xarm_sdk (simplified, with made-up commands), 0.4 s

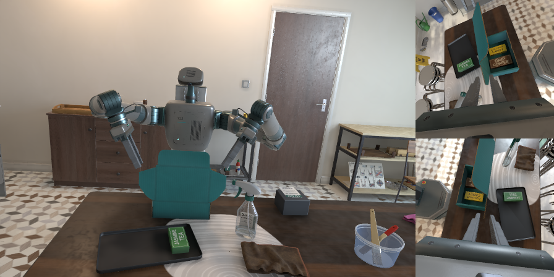R 765 -194 232, 0 41 -91, 100 0 0, 28. L 753 150 242, 16 -51 -85, -98 5 -21, 28. Base. Camera 1803 -10 617, -96 7 -25, 6 100 7
right.set_servo_cartesian([764.6, -194.0, 232.4, 179.8, -24.0, 90.2])
right.set_gripper_position(187)
left.set_servo_cartesian([753.4, 150.2, 242.1, -166.0, -29.2, -99.6])
left.set_gripper_position(185)
base.move(0.0, 0.0, 0.0)

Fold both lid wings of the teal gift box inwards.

right.set_servo_cartesian([764.5, -194.4, 232.4, 179.8, -24.1, 90.2])
left.set_servo_cartesian([765.6, 159.3, 232.8, -177.1, -24.1, -91.8])
base.move(0.0, 0.1, 0.0)
